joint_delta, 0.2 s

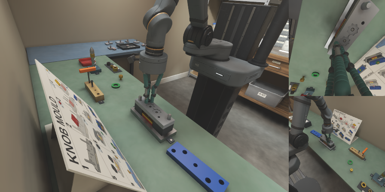R joints 9 -16 22 130 -9 32 -163, 493 9 907, 0 0 -100, 30 96 0, 13. Torso joints 761. Base. Camera 833 408 1266, -52 -66 -55, -81 58 7

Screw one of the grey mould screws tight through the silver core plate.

R500500500500501499500487 B500500500
